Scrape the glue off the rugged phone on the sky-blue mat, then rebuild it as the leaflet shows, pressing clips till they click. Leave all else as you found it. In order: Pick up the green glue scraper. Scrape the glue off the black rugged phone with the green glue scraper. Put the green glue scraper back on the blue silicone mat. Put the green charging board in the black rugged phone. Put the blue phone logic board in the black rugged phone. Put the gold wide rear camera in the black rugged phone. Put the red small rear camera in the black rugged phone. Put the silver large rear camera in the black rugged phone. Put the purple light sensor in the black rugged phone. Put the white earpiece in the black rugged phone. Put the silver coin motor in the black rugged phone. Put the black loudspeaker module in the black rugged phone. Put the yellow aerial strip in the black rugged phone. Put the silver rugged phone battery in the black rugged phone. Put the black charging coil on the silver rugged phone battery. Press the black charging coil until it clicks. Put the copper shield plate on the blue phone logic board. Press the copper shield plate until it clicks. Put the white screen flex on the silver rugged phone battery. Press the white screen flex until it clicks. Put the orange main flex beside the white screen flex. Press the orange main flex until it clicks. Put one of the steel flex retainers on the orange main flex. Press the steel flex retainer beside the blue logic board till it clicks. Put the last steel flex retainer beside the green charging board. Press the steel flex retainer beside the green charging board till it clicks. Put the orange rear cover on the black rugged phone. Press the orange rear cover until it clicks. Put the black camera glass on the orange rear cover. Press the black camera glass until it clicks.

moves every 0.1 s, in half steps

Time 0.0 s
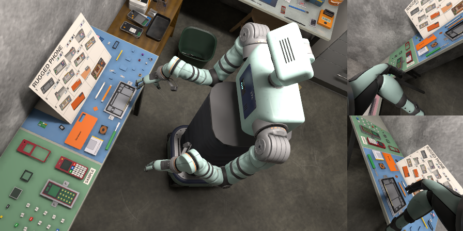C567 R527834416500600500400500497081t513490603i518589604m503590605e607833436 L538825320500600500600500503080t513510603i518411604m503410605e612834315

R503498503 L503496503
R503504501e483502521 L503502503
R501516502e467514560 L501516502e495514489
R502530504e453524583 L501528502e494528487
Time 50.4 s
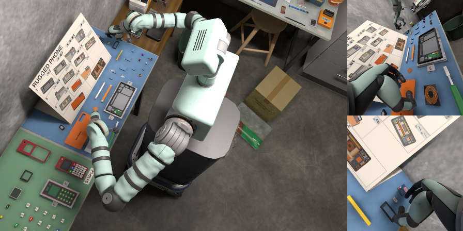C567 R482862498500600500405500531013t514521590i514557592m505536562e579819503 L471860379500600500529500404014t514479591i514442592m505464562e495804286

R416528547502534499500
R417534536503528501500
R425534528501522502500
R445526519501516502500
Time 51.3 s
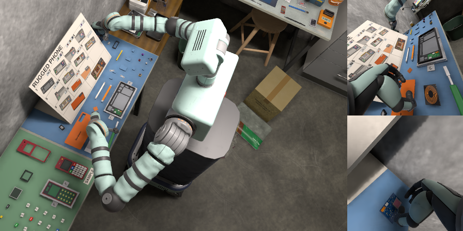C567 R462871508500600500415500552013t514521590i514557592m505536562e556820493 L471860378500600500529500404014t514479591i514442592m505464562e495804286

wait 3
R501496497
hold
hold
R501498497
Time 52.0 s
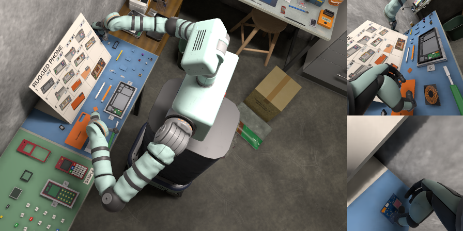C567 R462871507500600500415500552013t514521590i514557592m505536562e556820493 L471860378500600500529500404014t514479591i514442592m505464562e495804286

R500500496
R499506494
R499510492
R499510494
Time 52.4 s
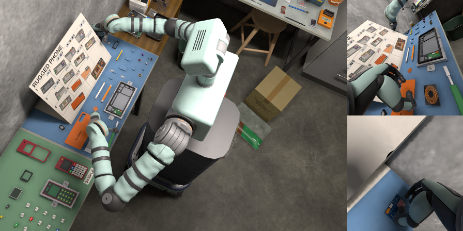C567 R461874506500600500415500552013t514521590i514557592m505536562e555821492 L471860378500600500529500404014t514479591i514442592m505464562e495804286

R502510499
R502508499
R502504499
hold
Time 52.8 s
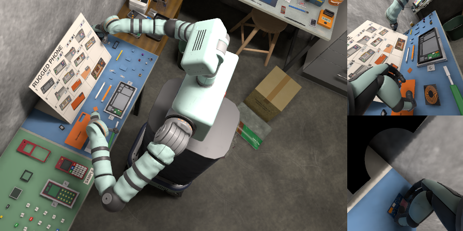C567 R461875506500600500415500552013t514521590i514557592m505536562e555821491 L471860378500600500529500404014t514479591i514442592m505464562e495804286

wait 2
Rt501504500i501495500
hold
Ri500495500
Rt500503500i500495500
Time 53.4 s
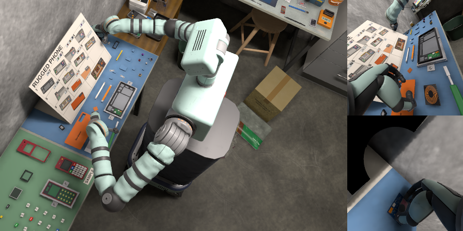C567 R461875506500600500415500552007t515525591i515552592m505536562e555821491 L471860378500600500529500404014t514479591i514442592m505464562e495804286

Rt500499500i500498500
Rt500500499i501497498m500500499
Rt500502498i501496497m500500497
hold
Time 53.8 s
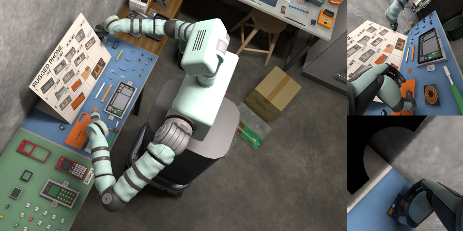C567 R461875506500600500415500552007t514524590i515551592m505536561e555821491 L471860378501600500529500404014t514479591i514442592m505464562e495804286

R502492499t500504498i500496498m500500497
R504484498m500500497
R512474497
R523466492i501495498m500500497
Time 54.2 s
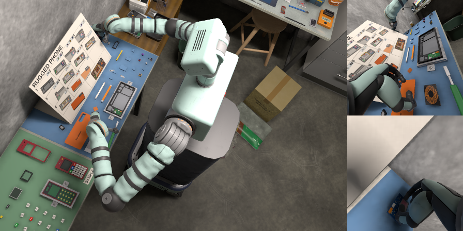C567 R462872505500600500415500552007t515524590i515552592m505536557e556821492 L471860378501600500529500404014t514479591i514442592m505464562e495804286

R543468484
R567478473500498500500
R584488463502496499500m500501499e575518518
R591494454501496497500e577518512
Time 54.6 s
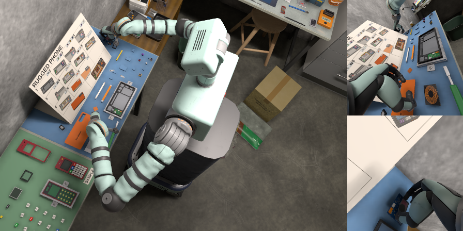C567 R474868500500600501414499551007t515525590i515552592m505537555e569824496 L471860378501600500529500404014t514479591i514442592m505464562e495804286

R589498444501496497500e572520501
R580500433501496497500e561524491
R565500419503494497500e544526481
R552500408503494497500
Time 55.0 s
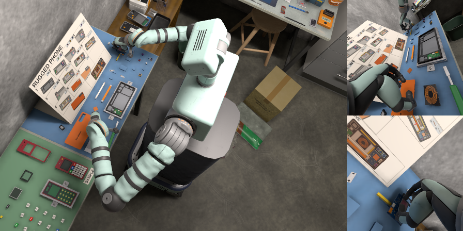C567 R493868483501600504412499547008t515525590i515552592m505537555e583830494 L471860378501600500529500404014t514479591i514442592m505464562e495804286

R538498401503494497500
R527498397503492497500
R523498396504494498500
R518498396504494498500
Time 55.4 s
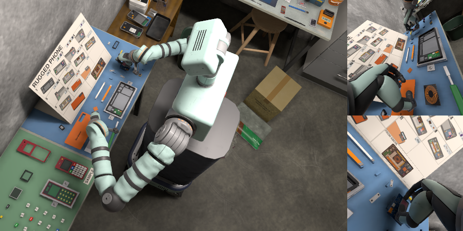C567 R498868460502600507410499543008t515525590i515552592m505537555e584837483 L471860378501600500529500404014t514479591i514442592m505464562e495804286

R516498395e481530436
R514498396502496499500e480526434
R512498401502496499500e483522431
R510498408499496498500e484518433
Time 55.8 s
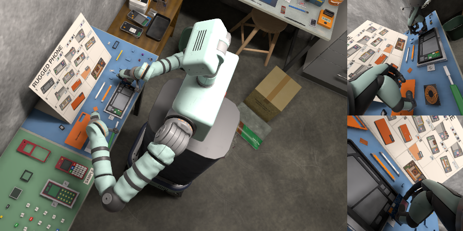C567 R500868441503600508409499541008t515525590i515552592m505537555e580843468 L471860378501600500529500404014t514479591i514442592m505464562e495804286

R510498428e489512448
R508500453500498500500
R505500476
hold
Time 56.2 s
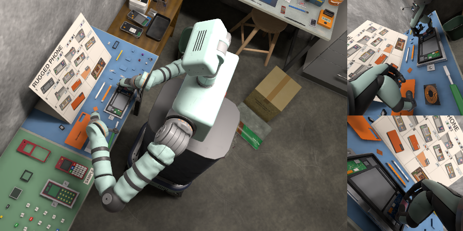C567 R501869429503600509408500539008t515525590i515552592m505537555e579845460 L471860378501600500529500404014t514479591i514442592m505464562e495804286

R502498499
hold
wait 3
R504498505
hold
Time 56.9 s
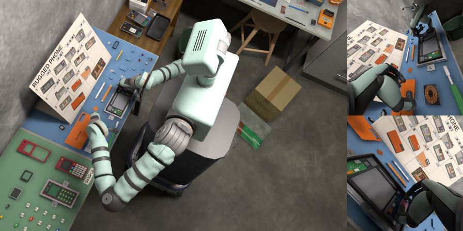C567 R501869429503600508408500539008t515525590i515552592m505537555e579845460 L471860378501600500529500404014t514479591i514442592m505464562e495804286

hold
hold
R502500499499500503500
R502504499497498503500
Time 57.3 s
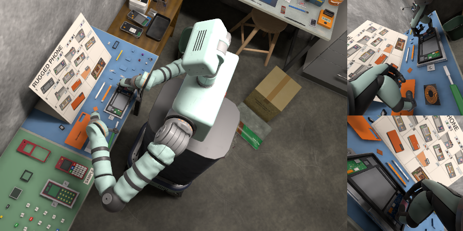C567 R501869429502600508408499539008t515525590i515552592m505537555e579845461 L471860378501600500529500404014t514479591i514442592m505464562e495804286

R502510499498498505500
R502512499498498505500
R501510502
R501506502498500501500
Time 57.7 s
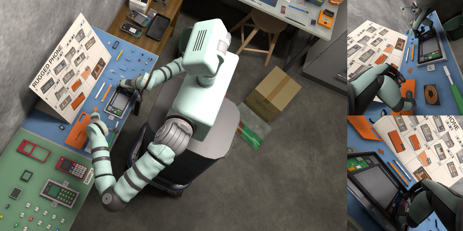C567 R501872429500600507408497538008t515525590i515552592m505537555e580845463 L471860378501600500529500404014t514479591i514442592m505464562e495804286

hold
hold
hold
R503496501
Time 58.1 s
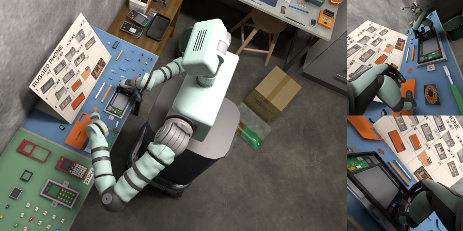C567 R501872429500600506408497538008t515525590i515552592m505537555e580845464 L471860378501600500529500404014t514479591i514442592m505464562e495804286

R504494500
hold
R502500499
hold
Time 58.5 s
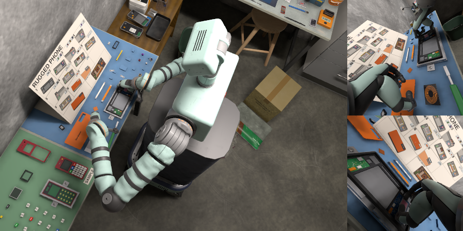C567 R501872428500600506408497538008t515525590i515552592m505537555e580845463 L471860378501600500529500404014t514479591i514442592m505464562e495804286

hold
R503498501
hold
Rt500502499i501496498
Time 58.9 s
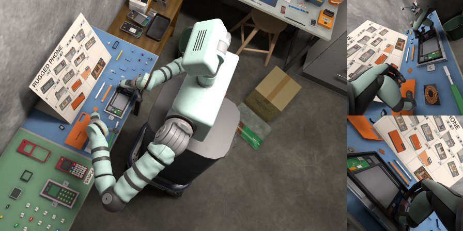C567 R501872428500600506408497538008t515525590i515552592m505537555e580845463 L471860378501600500529500404014t514479591i514442592m505464562e495804286

Rt500501500i500499500
Rt500499500i500501500
Rt500498500i500502500
Rt500497500i500503500
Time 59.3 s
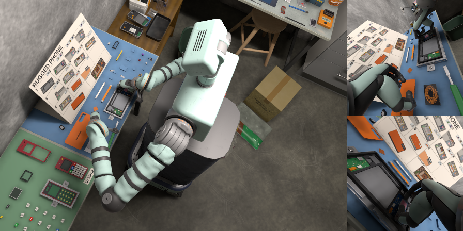C567 R501872428500600506408497538009t515523590i515553592m505537555e580845463 L471860378501600500529500404014t514479591i514442592m505464562e495804286

Rt500499500i500503500m500499503
Rm500499504
Rm500500503
R503496501
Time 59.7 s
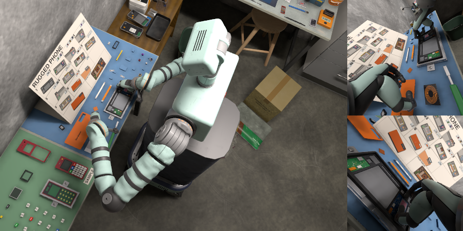C567 R501872428500600506408497538011t515523590i515555592m505537558e580845463 L471860378501600500529500404014t514479591i514442592m505464562e495804286

R503490501
R503484503500498500500m500500501
R505480507500488500500i499500499m500500502
R509482511500474500500m500500503e497484554
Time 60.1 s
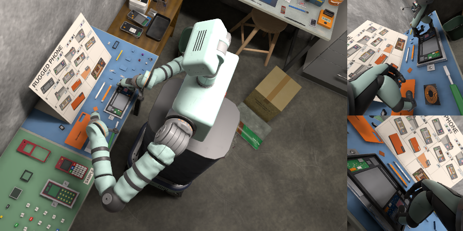C567 R502869429499600506405497532011t515523590i515555592m505537560e580845464 L471860378501600500529500404014t514479591i514442592m505464562e495804286

R513490520498454501500
R519496529497438499500m500500502
R526498539497430497500
R531498547497426497500
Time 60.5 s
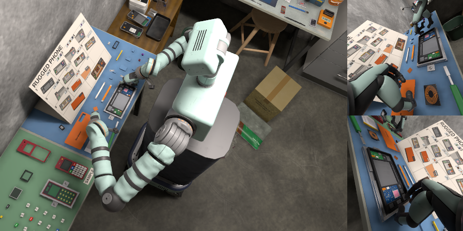C567 R505869435498600505400498493011t515523590i514556591m505537562e581834488 L471860378501600500529500404014t514479591i514442592m505464562e495804286

R536496554497424497500
R538496558497426497500
R536496554497426497500
R531496547496426495500
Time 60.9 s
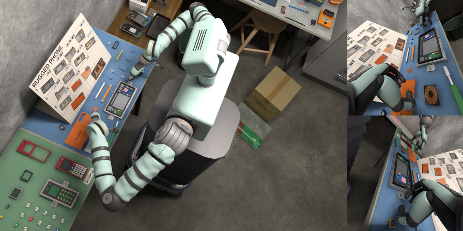C567 R514869447498600502424500435011t515523590i514556591m505537562e583810510 L471860378500600500529500404014t514479591i514442592m505464562e495804286

R524496540498430494500
R516498532498438496500
R510500522497452499500
R506500513499468498500
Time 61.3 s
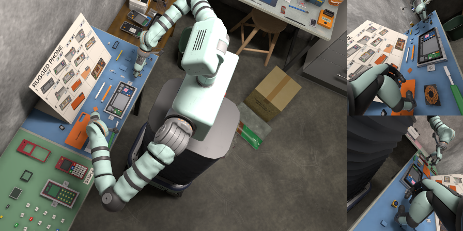C567 R517869453499600500457500410011t515523590i514556591m505537562e576793517 L471860379501600500529500404014t514479591i514442592m505464562e495804286

hold
R503498501500496500500
hold
R502498499
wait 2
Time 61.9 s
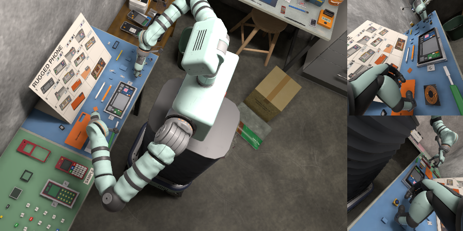C567 R517869454500600500460500408011t515523590i514556591m505537562e575793517 L471860378500600500529500404014t514479591i514442592m505464562e495804286

hold
R501498497
hold
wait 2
R504500498t500501500i500499500
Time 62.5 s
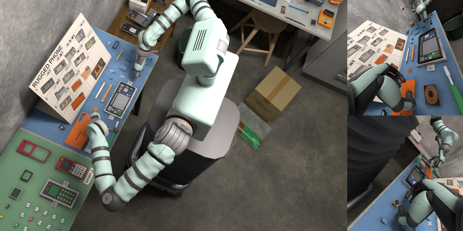C567 R517869453500600500460500408011t515523590i514556591m505537562e575793517 L471860378500600500529500404014t514479591i514442592m505464562e495804286

R506502498t500504499i500497499m500500498
R508506499t500501500i500499500m500500501
R508510499t500503499i500498499m500500499
R506512498t500499500i500500501m500500501
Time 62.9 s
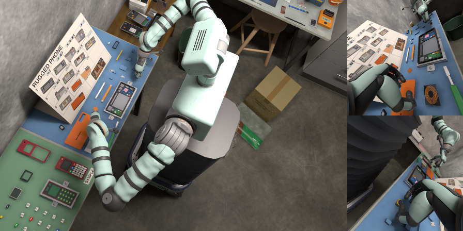C567 R519872453500600500460500408007t515525590i515554591m505536562e575794516 L471860378500600500529500404014t514479591i514442592m505464562e495804286

R504512498t500501499i500498499m500500499
R502508499t500502499i500497499m500500497
R502504499t500500501i500500501m500500501
hold
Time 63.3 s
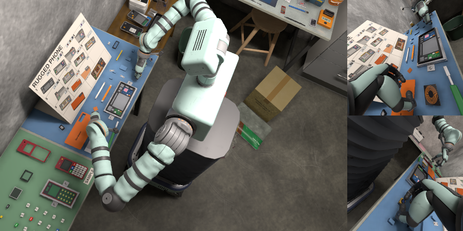C567 R519874453500600500460500408006t515526589i515552591m505536560e575795516 L471860378500600500529500404014t514479591i514442592m505464562e495804286

Ri500502501m500500502
Ri500501500
hold
Rt500502500i500497500
Rt500505500i500495500
Ri500495500
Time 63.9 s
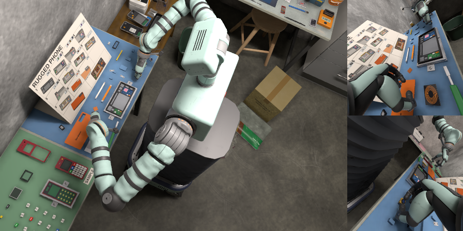C567 R519874453500600500460500408004t515527591i515552592m505536562e575795516 L471860378500600500529500404014t514479591i514442592m505464562e495804286

Ri501495500
Rt500498499i500499499
Rt500500498i500498498m500500499
R502498499m500500498
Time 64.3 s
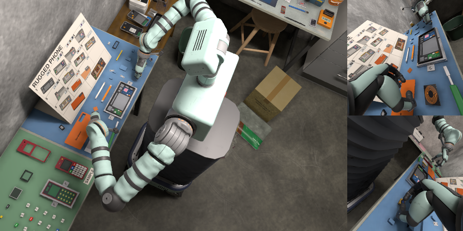C567 R519874453500600500460500408003t514528591i515549592m505536562e575795516 L471860378500600500529500404014t514479591i514442592m505464562e495804286

R502490499t500503499i500498499m500500497
R501484497
R493478490m500500498
R483474481m500500498
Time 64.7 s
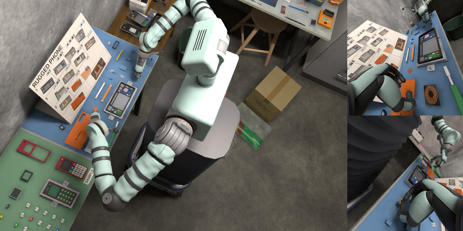C567 R518871452500600500460500408003t514528590i515549591m506536559e575794516 L471860379500600500529500404014t514479591i514442592m505464562e495804286

R467480469t501502499
R452490455
R439494444
R434496439
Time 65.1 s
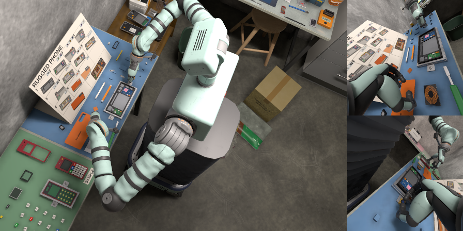C567 R508869443500600500460500408003t515528590i515549591m506536557e563797512 L471860379500600500529500404014t514479591i514442592m505464562e495804286

R440498441
R450498450
R465502465
R480504480
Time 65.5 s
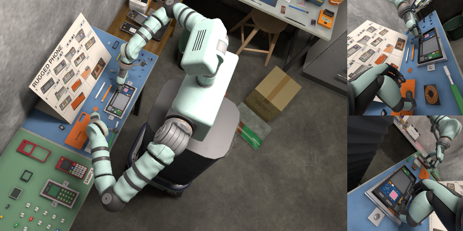C567 R496869432500600500460500408003t515528590i515549591m506536557e551801504 L471860378501600500529500404014t514479591i514442592m505464562e495804286

R492502492
hold
R502498499
hold
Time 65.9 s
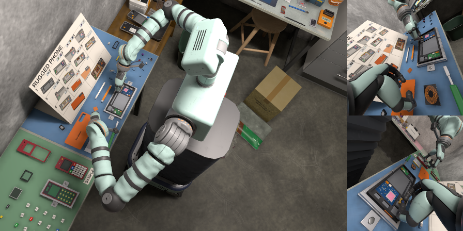C567 R495870431500600500460500408003t515528590i515549591m506536557e550802503 L471860378500600500529500404014t514479591i514442592m505464562e495804286

hold
R503498501502500495500
R500500500504500489500
R500506500504498489500
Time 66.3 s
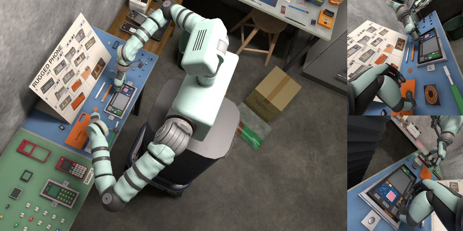C567 R495871431505600502461504408003t515528590i515549591m506536557e548802502 L471860378500600500529500404014t514479591i514442592m505464562e495804286

R500508500503498492500
R502506499
R502502499
hold
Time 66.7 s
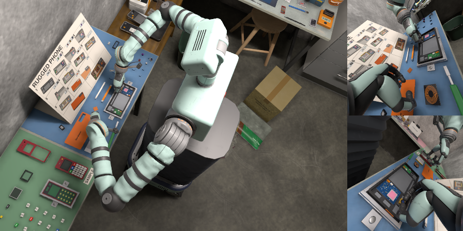C567 R494872431507600503461506408003t515528590i515549591m506536557e547802500 L471860378500600500529500404014t514479591i514442592m505464562e495804286

hold
hold
Rt500501500i500499500
Rt500499500i500501500
Rt500498500i500502500
